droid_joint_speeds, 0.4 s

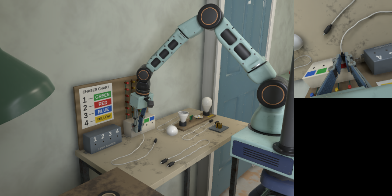R joints -17 37 8 99 -16 35 35, 557 201 55, 19 0 -98, -1 100 0, 15. Torso joints 336. Base. Camera -284 953 523, 69 -67 -27, -70 -72 -1

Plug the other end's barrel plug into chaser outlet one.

[0.00, -0.03, 0.00, 0.02, 0.00, 0.01, 0.00, 0.82, 0.000, 0.000, 0.000, 0.000]
